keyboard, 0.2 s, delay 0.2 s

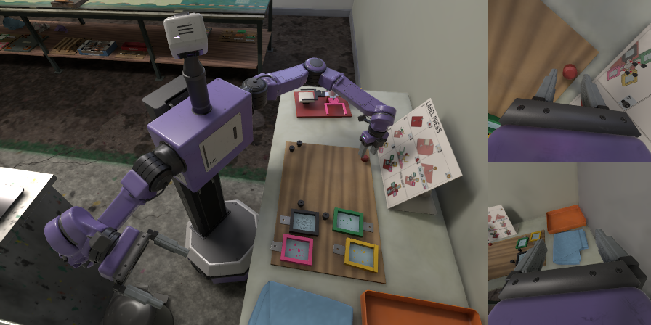R -176 554 171, 88 36 -31, -32 -3 -95, 94. L 491 928 797, 0 100 0, 97 0 26, 47. Base. Camera 986, -4 77 63, 100 5 0

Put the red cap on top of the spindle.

L> d1 f14 s1
